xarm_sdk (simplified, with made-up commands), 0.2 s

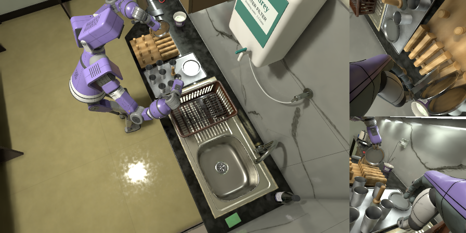R 457 -332 1054, 17 40 -90, 64 65 41, 42, tips 15 18 125, 24 75 125, 7 75 125, -10 40 66. L 527 189 1071, 50 60 -62, -37 80 47, 0, tips 15 -40 123, 23 -53 124, 6 -55 125, -10 -43 56. Base. Camera 203 -968 2293, 12 33 -94, 92 -39 -2
right.set_servo_cartesian([457.4, -332.4, 1054.4, 155.7, -8.3, 139.4])
right.set_gripper_position(372)
right.move_thumb(15.1, 18.3, 124.6)
right.move_index(23.9, 75.4, 125.2)
right.move_middle(6.6, 75.4, 125.4)
right.move_ring(-9.9, 40.4, 65.6)
left.set_servo_cartesian([526.5, 189.4, 1070.6, 142.5, 38.7, 179.3])
left.set_gripper_position(0)
left.move_thumb(14.9, -39.6, 122.8)
left.move_index(23.3, -52.5, 124.3)
left.move_middle(6.0, -54.5, 124.5)
left.move_ring(-10.4, -43.3, 56.1)
base.move(0.0, 0.0, 0.0)

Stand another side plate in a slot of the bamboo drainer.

right.set_servo_cartesian([457.3, -332.4, 1054.3, 155.7, -8.3, 139.4])
right.set_gripper_position(375)
right.move_thumb(15.2, 18.4, 124.7)
right.move_middle(6.6, 75.3, 125.4)
right.move_ring(-9.9, 40.6, 64.8)
left.set_servo_cartesian([526.8, 188.3, 1053.1, 140.5, 40.1, 175.1])
left.move_thumb(16.9, -54.5, 116.8)
left.move_index(21.3, -44.5, 121.3)
left.move_middle(5.8, -45.6, 119.6)
left.move_ring(-10.4, -43.4, 56.1)
